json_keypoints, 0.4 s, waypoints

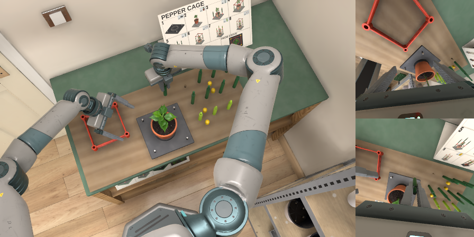R 589 -381 196, 0 0 -100, -5 -100 0, 15. L 560 -172 147, -32 -41 -86, 64 -76 12, 128. Base. Camera 114 -140 1428, 26 -16 -95, -54 -84 0
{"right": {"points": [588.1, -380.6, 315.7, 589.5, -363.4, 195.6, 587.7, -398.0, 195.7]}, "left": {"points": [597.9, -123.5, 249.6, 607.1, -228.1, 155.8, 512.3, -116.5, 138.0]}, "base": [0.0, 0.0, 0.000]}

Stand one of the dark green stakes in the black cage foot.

{"right": {"points": [570.8, -277.2, 320.9, 570.1, -267.0, 201.0, 571.4, -287.0, 200.9]}, "left": {"points": [623.6, -97.8, 251.1, 613.5, -174.8, 145.4, 573.5, -77.7, 131.6]}, "base": [-0.1, 0.0, 0.000]}
